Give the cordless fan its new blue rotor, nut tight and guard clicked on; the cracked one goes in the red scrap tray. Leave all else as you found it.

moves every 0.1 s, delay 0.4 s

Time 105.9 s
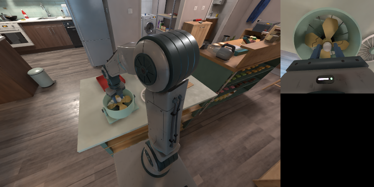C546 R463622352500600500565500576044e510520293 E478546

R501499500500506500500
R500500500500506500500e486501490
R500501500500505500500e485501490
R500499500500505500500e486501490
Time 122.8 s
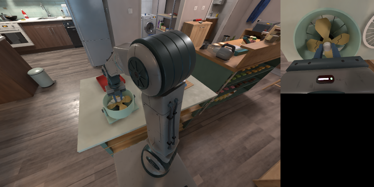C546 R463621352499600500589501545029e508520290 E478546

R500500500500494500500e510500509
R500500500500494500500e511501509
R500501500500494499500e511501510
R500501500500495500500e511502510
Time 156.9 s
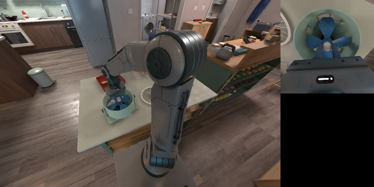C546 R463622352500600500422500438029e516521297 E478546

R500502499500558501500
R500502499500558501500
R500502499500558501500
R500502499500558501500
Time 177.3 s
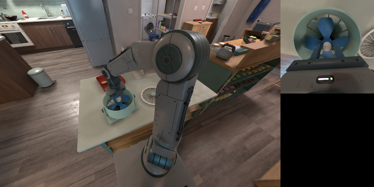C546 R463622352500600500573500568044e522522302 E478546

R500499500500500500460
R500500500500500500460
R500500500500500500471
hold
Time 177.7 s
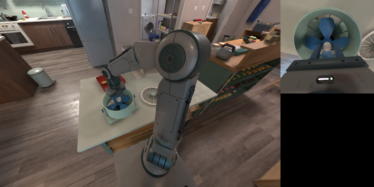C546 R463622352500600500571500570044e523522303 E478546

R500500500500509500500
R500500500500530500500
R500500500500548500500
R500500500500556500500
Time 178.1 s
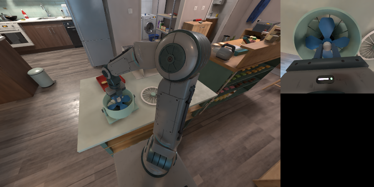C546 R463622352500600500571500570029e523522303 E478546

R500500500500557501500
R500501500500557501500
R500501500500558501500
R500501500500558501500
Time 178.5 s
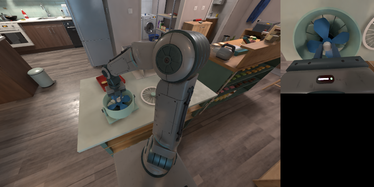C546 R463622352500600500592500538029e521522301 E478546

R500500500500557501500
R500501500500557501500
R500501500501558501500
R500501500501558501500
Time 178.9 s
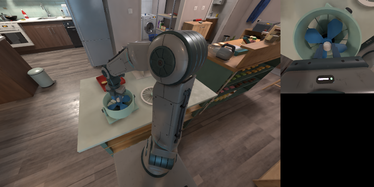C546 R463622352500600500590500457029e518521298 E478546

R500501500501557501500
R501501500500557501500
R501501500500557500500
R501501499500557500500
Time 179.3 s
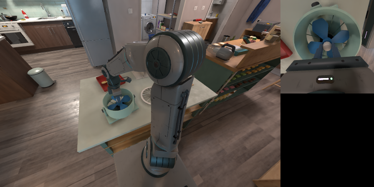C546 R463622352500600500528500404029e516521297 E478546

R500501499500558500500
R500501499500558500500
R500501499500557500500
R500501499500557500500
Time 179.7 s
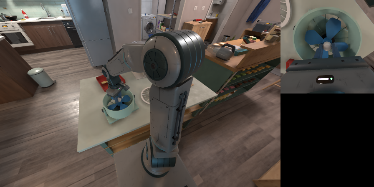C546 R463622352500600500448500415029e515521296 E478546

R500501499501557500500
R500501499500557500500
R500501499500558501500
R500501499500558501500e502500500
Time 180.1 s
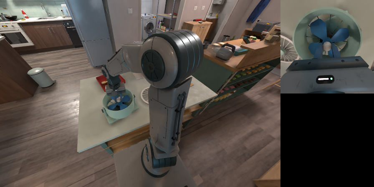C546 R463622352500600500402500482029e514521295 E478546

R500501499500557501500
R500501499500557501500
R500501499501557501500
R500501499501557501500
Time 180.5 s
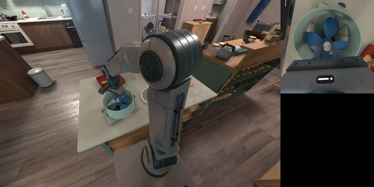C546 R463622352500600500421500561029e513520294 E478546

R500501500501550500500
R500501500500530500500
R500501500501513500500
R500501500501506500500
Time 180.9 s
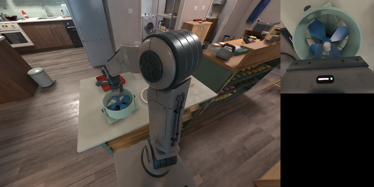C546 R463622352500600500492500600029e513520294 E478546

R500501500500505500500
R500501500500505500500
R500501500500505500500
R500501500500505500500
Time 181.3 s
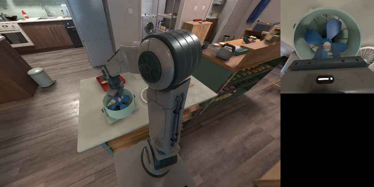C546 R463622352500600500540500592029e512520294 E478546

R500501500500505500500
R500501500500506500500
R500501500500506500500
R500501500500505500500
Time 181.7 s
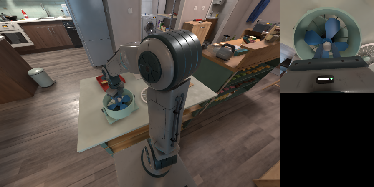C546 R463622352500600500547500588029e512520294 E478546

R500501500500505500500
R500501500500505500500
R500501500500505500500
R500501500500506500500
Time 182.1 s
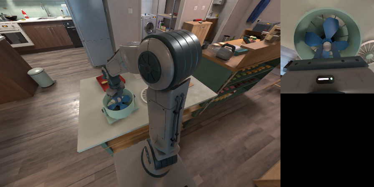C546 R463622352500600500554500584029e512520294 E478546

R500501500500506500500
R500501500500505500500
R500501500500505500500
R500502500500506500500
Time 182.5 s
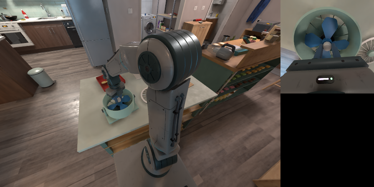C546 R463622352500600500560500580029e512520294 E478546

R500502499500506500500
R500501500500505500500
R500501500500505500500
R500501499500506500500
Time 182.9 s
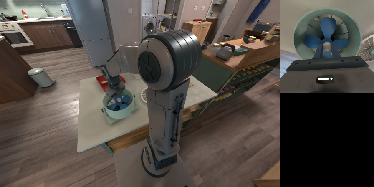C546 R463622352500600500566500576029e512520294 E478546

R500501499500506500500
R500501499500506500500e484501488
R500501499500506500500e483501488
R500500500501507500500e484501488
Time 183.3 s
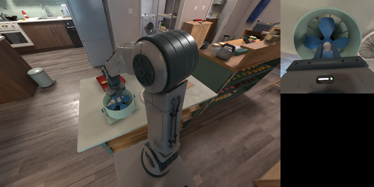C546 R463622352500600500571500570029e509520292 E478546

R500500500501507499500e487501490
R500500500500506499500e488502492
R500500500500506500500e488502492
R500500500501506500500e488502492
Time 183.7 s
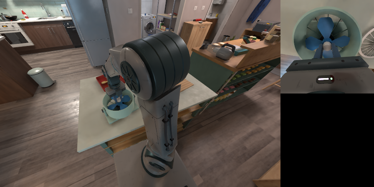C546 R463622352500600499576501565029e504521287 E478546

R500500500501506500500e490502492
hold
R500499500500502500500
hold
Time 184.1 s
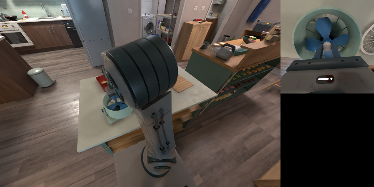C546 R463622352500600500582500558029e499521284 E478546

hold
hold
hold
hold
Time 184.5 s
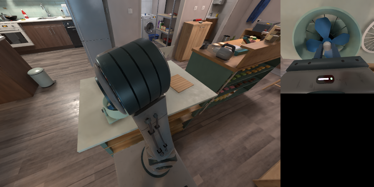C546 R463622352500600500584500554028e496522282 E478546

hold
R500499500500501500538
hold
R500499500
hold
R500494500
R501482500
R505473502e504498489
R513473506500498499500e502499489
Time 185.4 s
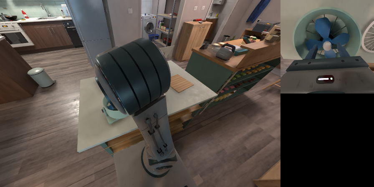C546 R463622352500600500585500553066e496522282 E478546

R523480512500496499500e499500494
R536489520500493500500e495501499
R544496524500491500500e498500508
R547500526500489499500e506499515
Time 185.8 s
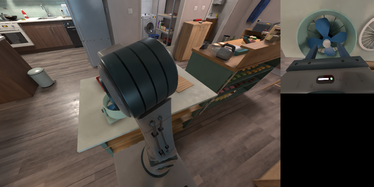C546 R463616352499600500585500553066e498521280 E478546

R548501526500489499500e507500519
R548502526500489500500e500502520
R546507525500488500500e492505523
R544516524500488499500e487507527
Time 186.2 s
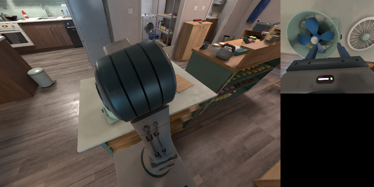C546 R477610360500600500580500560066e498521280 E478546

R542523523500488499500
R541527522499489499500
R541529522500489500500
R539530522500489500500
